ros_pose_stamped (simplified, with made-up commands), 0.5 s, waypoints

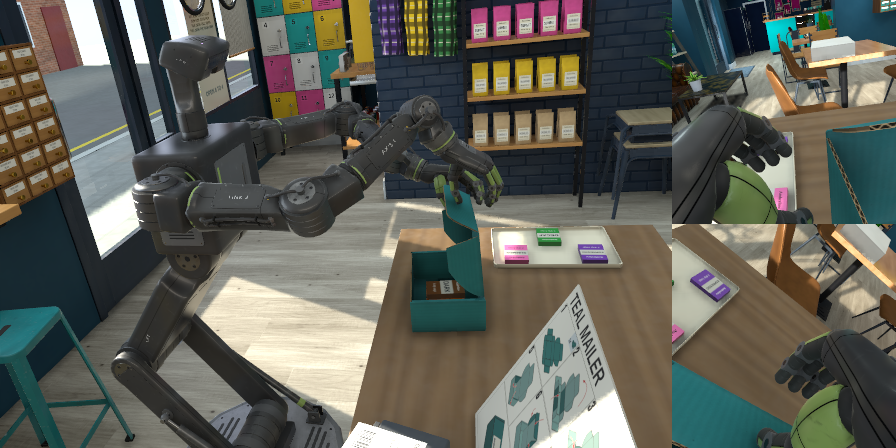R 648 5 1081, -2 6 -100, 99 11 -1, 44, tips 15 17 124, 21 76 125, 4 76 125, -12 76 122, -27 79 109. L 625 151 1003, 47 -41 -78, -88 -29 -37, 50, tips 16 -14 124, 21 -79 125, 4 -79 126, -13 -79 122, -28 -81 110. Base. Camera 692 -1099 1523, -28 87 -40, 96 26 -12
right_pose: {position: {x: 0.6481, y: 0.0054, z: 1.0810}, orientation: {x: -0.666, y: -0.745, z: -0.019, w: 0.027}}
right_gripper: {position: 0.0435}
right_thumb: {thumb_x: 0.0153, thumb_y: 0.0173, thumb_z: 0.1241}
right_index: {index_x: 0.0213, index_y: 0.0757, index_z: 0.1255}
right_middle: {middle_x: 0.0036, middle_y: 0.0760, middle_z: 0.1252}
right_ring: {ring_x: -0.0124, ring_y: 0.0763, ring_z: 0.1217}
right_little: {little_x: -0.0274, little_y: 0.0789, little_z: 0.1095}
left_pose: {position: {x: 0.6255, y: 0.1508, z: 1.0033}, orientation: {x: 0.733, y: -0.595, z: 0.329, w: 0.013}}
left_gripper: {position: 0.0496}
left_thumb: {thumb_x: 0.0155, thumb_y: -0.0140, thumb_z: 0.1244}
left_index: {index_x: 0.0211, index_y: -0.0787, index_z: 0.1253}
left_middle: {middle_x: 0.0039, middle_y: -0.0786, middle_z: 0.1255}
left_ring: {ring_x: -0.0127, ring_y: -0.0791, ring_z: 0.1217}
left_little: {little_x: -0.0277, little_y: -0.0810, little_z: 0.1095}
base: {forward: 0.0000, left: 0.0000, turn_left: 0.000}

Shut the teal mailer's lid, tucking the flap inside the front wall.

right_pose: {position: {x: 0.6001, y: 0.0005, z: 1.0630}, orientation: {x: -0.666, y: -0.745, z: -0.019, w: 0.027}}
right_gripper: {position: 0.0473}
right_thumb: {thumb_x: 0.0148, thumb_y: 0.0148, thumb_z: 0.1240}
right_index: {index_x: 0.0213, index_y: 0.0772, index_z: 0.1255}
right_middle: {middle_x: 0.0036, middle_y: 0.0774, middle_z: 0.1252}
right_ring: {ring_x: -0.0124, ring_y: 0.0778, ring_z: 0.1217}
right_little: {little_x: -0.0274, little_y: 0.0790, little_z: 0.1094}
left_pose: {position: {x: 0.6486, y: 0.1741, z: 0.9856}, orientation: {x: 0.793, y: -0.541, z: 0.276, w: 0.050}}
left_gripper: {position: 0.0335}
left_thumb: {thumb_x: 0.0156, thumb_y: -0.0245, thumb_z: 0.1237}
left_index: {index_x: 0.0211, index_y: -0.0742, index_z: 0.1252}
left_middle: {middle_x: 0.0039, middle_y: -0.0755, middle_z: 0.1254}
left_ring: {ring_x: -0.0127, ring_y: -0.0739, ring_z: 0.1217}
left_little: {little_x: -0.0277, little_y: -0.0765, little_z: 0.1095}
base: {forward: 0.0001, left: 0.0001, turn_left: 0.000}
